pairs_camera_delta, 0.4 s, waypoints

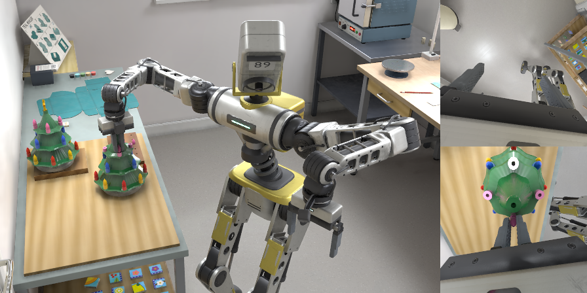R -355 3 1823, 0 86 51, 87 -25 42, 12. L 221 226 1255, 0 86 51, -74 -35 58, 110. Base. Camera 1942, 0 -86 -51

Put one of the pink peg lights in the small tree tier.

R: position x=+0 y=+4 z=+3 grip=+15 | L: position x=-1 y=+0 z=-1 | base forward=+0 left=+0 turn_left=+0.0
